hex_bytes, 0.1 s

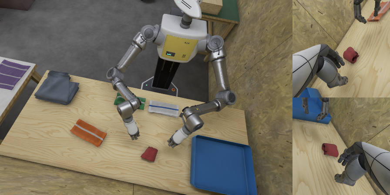R -10 968 188, 0 100 0, 42 0 -91, 35, tips 14 25 134, 25 77 135, 7 76 135, -11 76 131. L 257 967 140, 0 100 0, 71 0 70, 35, tips 14 -25 134, 25 -76 135, 7 -76 135, -11 -77 131. Base. Camera 1150, 7 90 42, 100 -8 0

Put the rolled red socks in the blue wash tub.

800800800800800800A93800800800800800800800800800800800800800800800800800800A938008008008008008008008008008008008009067AC800
